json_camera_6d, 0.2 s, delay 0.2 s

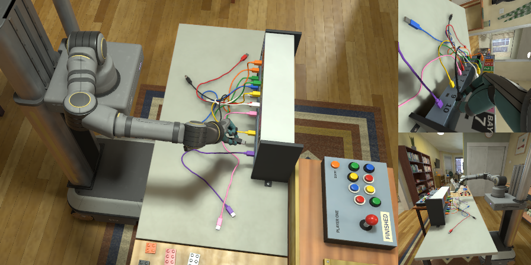R 112 21 1257, 58 54 61, 23 -83 51, 3, tips 13 28 104, 13 51 106, 5 38 53. Base. Camera 1262, 0 -52 -86
{"arm": {"position": [0.112, 0.021, 1.257], "rotation": [-0.780, 0.151, 0.608, 0.234, -0.829, 0.507], "gripper": 0.003, "thumb": [0.013, 0.028, 0.104], "index": [0.013, 0.051, 0.106], "middle": [0.005, 0.038, 0.053]}, "base": [0.000, 0.000, 0.000]}

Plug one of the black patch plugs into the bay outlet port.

{"arm": {"position": [0.138, 0.020, 1.254], "rotation": [-0.795, 0.228, 0.562, 0.121, -0.849, 0.514], "gripper": 0.000, "thumb": [0.013, 0.038, 0.101], "index": [0.015, 0.039, 0.102], "middle": [0.005, 0.038, 0.053]}, "base": [0.000, 0.000, 0.000]}
